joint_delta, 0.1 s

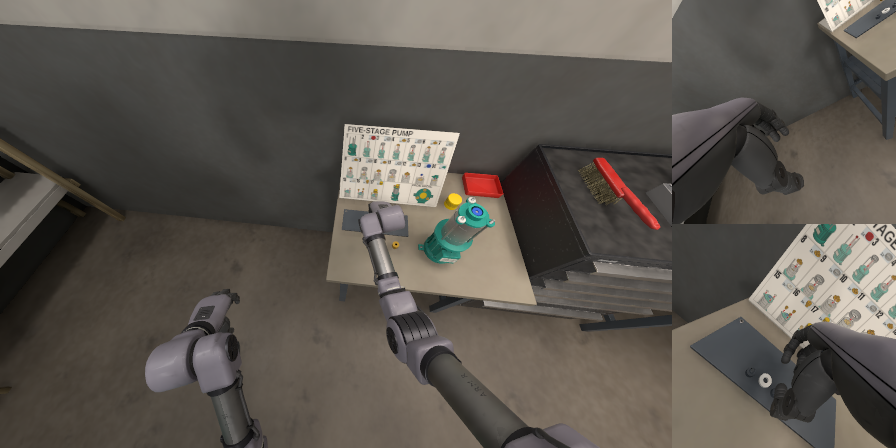R joints 28 -7 62 -14 -55 13, 645 -219 801, 0 0 -100, 99 -13 0, 17, tips 15 24 109, 23 69 110, 5 44 74, -11 40 66, -27 38 59. L joints -15 -8 140 -7 -88 -9, 346 262 915, -1 6 -100, -100 2 1, 59, tips 15 -10 125, 24 -84 126, 5 -84 125, -14 -85 122, -36 -84 109. Torso joints 478. Base. Camera 225 -9 1574, 48 -7 -87, -14 -99 0

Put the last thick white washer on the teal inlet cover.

R502493460469532542501t500500500i500500500m500500500r500500500l500500500 L500500500500500500501t500500500i500500500m500500500r500500500l500500500 B500500500
